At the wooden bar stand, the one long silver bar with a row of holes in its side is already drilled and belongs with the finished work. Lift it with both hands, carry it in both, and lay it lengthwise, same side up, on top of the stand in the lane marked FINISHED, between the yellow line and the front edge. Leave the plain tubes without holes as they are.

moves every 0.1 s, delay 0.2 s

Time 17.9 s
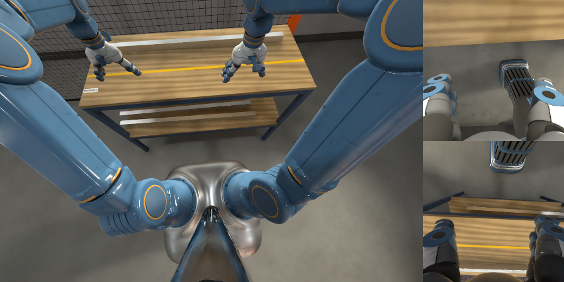C569 R532600356500600500401500489114t500428616i515570617m485570617e557520288 L408607364500600500599500511115t500572616i515429617m485429617e423534290

hold
L500500496
L501502490
L502505480
R500499499 L503509468
L503514464
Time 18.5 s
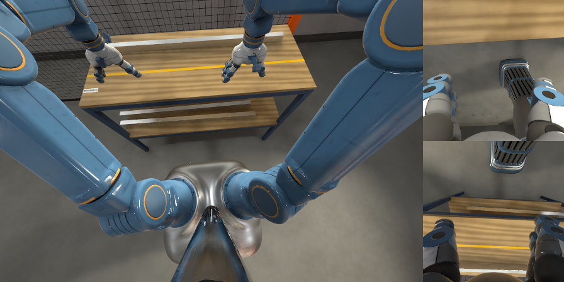C569 R531600356500600500401500489114t500428616i515570617m485570617e557520288 L408608361500600500599500511115t500572616i515429617m485429617e423533288

L503517466
L503516475
L502512485
L501507493
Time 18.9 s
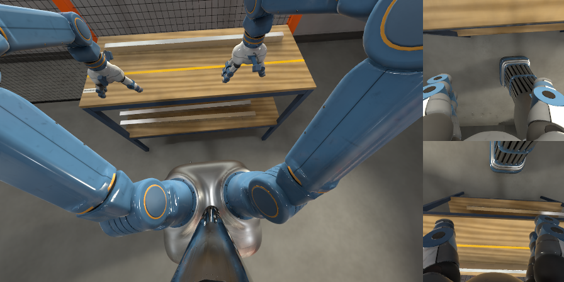C569 R531600356500600500401500489114t500428616i515570617m485570617e557520288 L410615347500600500599500511115t500572616i515429617m485429617e422527279

L500503497
hold
hold
hold
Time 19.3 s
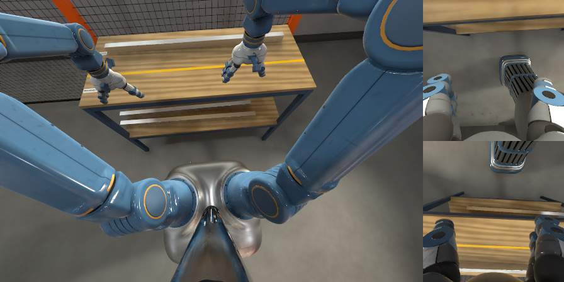C569 R531600356500600500401500489114t500428616i515570617m485570617e557520288 L410617344500600500599500511115t500572616i515429617m485429617e422526277

R500501500 L501501500
R500505499e500505500 L500504500e499505500
R500510499e500510499 L500509500e499511499
R500514500e500515499 L500514499e500515499
R500517500e500518500 L500518499e500518500
R500522500e500520501 L500522500e500521501
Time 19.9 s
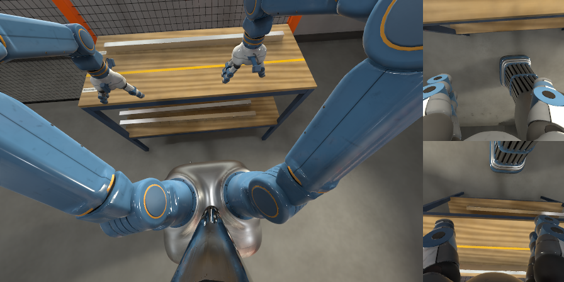C569 R531601356500600500401500489114t500428616i515570617m485570617e557520288 L410618344500600500599500511115t500572616i515429617m485429617e422526277

R500526500e500522502 L500526500e500522503
R500524500e500521501 L500524500e500521501
R500520499e500520500 L500520500e500520500
R500519499e500520499 L500518499e500520499
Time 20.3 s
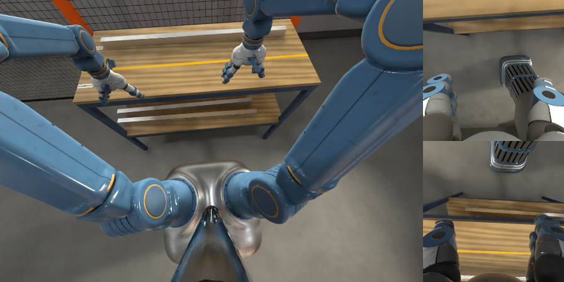C569 R531602356500600500401500489114t500428616i515570617m485570617e557520288 L410619344500600500599500511115t500572616i515429617m485429617e422527277

R501520499e500521499 L500520499e500521499
R501521500e500521500 L500521500e500521500
R500519500e500520500 L500520500e500520500
R499520499e500520500 L500520500e500520500
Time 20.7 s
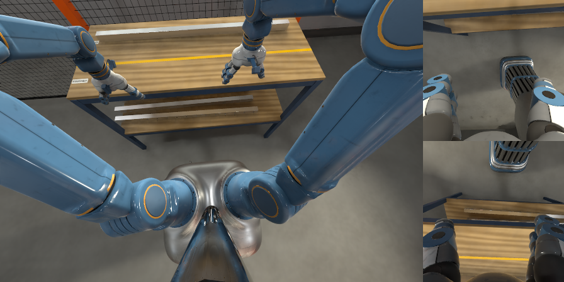C569 R532602356500600500401500489114t500428616i515570617m485570617e557520288 L410619344500600500599500511115t500572616i515429617m485429617e422527277

R500519499e500520500 L500519499e500520499
R500520500e500520500 L500520499e500520500
R500519500e500520500 L500519500e500520500
R500521499e500520500 L500520500e500521500
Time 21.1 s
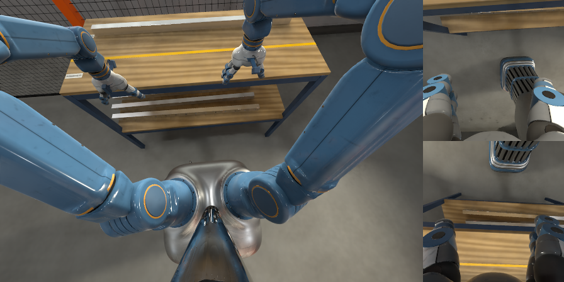C569 R532602356500600500401500489114t500428616i515570617m485570617e557520288 L410619344500600500599500511115t500572616i515429617m485429617e422527277

R500519499e501520499 L500519500e500520500
R500519500e500520500 L500520499e500520500
R500519500e500520500 L500520500e500520500
R500520500e500520500 L500520500e500520500
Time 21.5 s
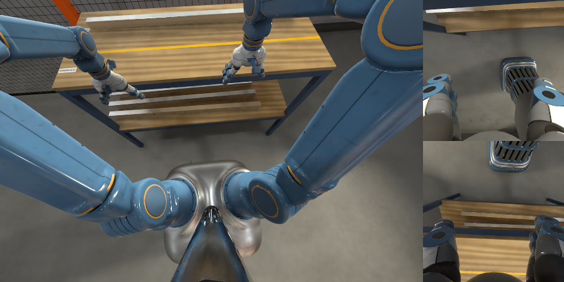C569 R531602356500600500401500489114t500428616i515570617m485570617e557520288 L410619344500600500599500511115t500572616i515429617m485429617e422527277

R500520500e500520500 L500520500e500520500
R500520499e500520500 L500519499e500520500
R500519499e500520499 L500519499e500520499
R500519500e500520499 L500519500e500520499
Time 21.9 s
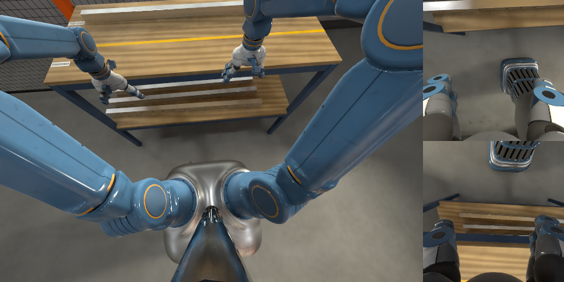C569 R531602356500600500401500489114t500428616i515570617m485570617e557520288 L410619344500600500599500511115t500572616i515429617m485429617e422527277

R500519500e500520500 L500519500e500520500
R500517500e501520499 L500516500e500519499
R500512500e501518498 L500512500e501517497
R501507499e500511498 L500507499e501511498
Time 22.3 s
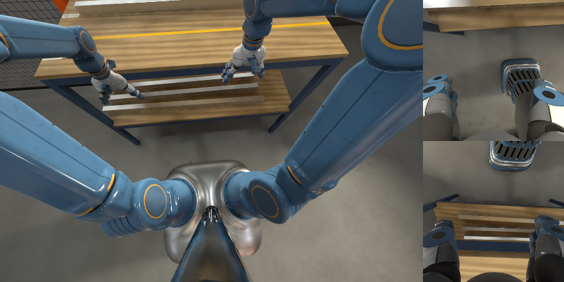C569 R531602356500600500401500489114t500428616i515570617m485570617e557520288 L410619344500600500599500511115t500572616i515429617m485429617e422527277

Re500504499
hold
L500501500
hold
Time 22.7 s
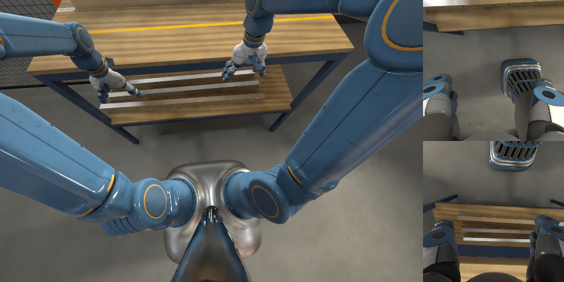C569 R532600356500600500401500489114t500428616i515570617m485570617e557519287 L410617344500600500599500511115t500572616i515429617m485429617e422526276

hold
R499505500501505501500t500502500i500497500m500497500 L501505500501505501500t500498500i500504500m500504500
R497512501502509503500t500509500i500491500m500491500 L502510500502509503500t500491500i500509500m500509500
R495523501503513504500t500512500i500488500m500488500 L503520502504513504500t500488500i500512500m500512500
